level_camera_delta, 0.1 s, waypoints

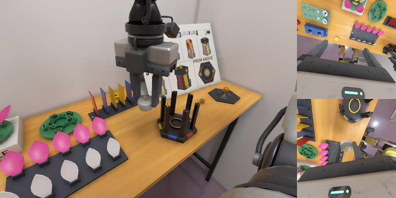R -6 174 266, -1 100 0, 89 1 -46, 36. L -336 13 102, 0 100 0, 78 0 63, 110. Base. Camera 333, 0 55 83, 100 0 0

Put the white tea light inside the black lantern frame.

R540497527500520499495 L501500501 B500500500
